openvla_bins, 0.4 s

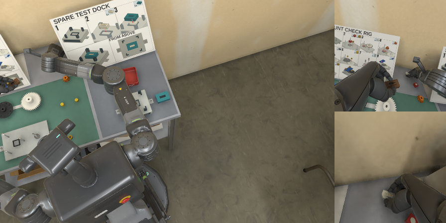R -591 -278 1465, -47 18 86, 26 -91 33, 8, tips 15 30 124, 16 63 125, 6 44 70, -10 40 62, -21 40 56. L -661 -121 1238, 50 -22 83, 69 69 -23, 9, tips 14 -31 124, 15 -64 125, 6 -45 63, -10 -43 56, -22 -42 51. Base. Camera 1304, 0 -34 -94

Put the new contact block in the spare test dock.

128 124 117 128 128 128 0 128 128 128 128 128 128 128 128 126 128 129 126 127 128 127 128 128 128 128 128 128 0 128 128 128 128 128 128 128 128 128 128 128 128 128 128 128 128 128 128
